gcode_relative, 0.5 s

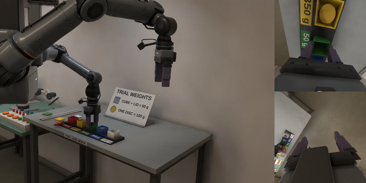R 590 -152 419, 0 0 -100, 0 -100 0, 94. L 345 440 42, 0 0 -100, 75 66 0, 49. Base. Camera 291 -1176 595, 19 96 -20, 98 -19 5

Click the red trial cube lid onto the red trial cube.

T2 G91 G1 X0.0 Y0.0 Z0.0 A0.0 B0.0 C0.0 S63.8
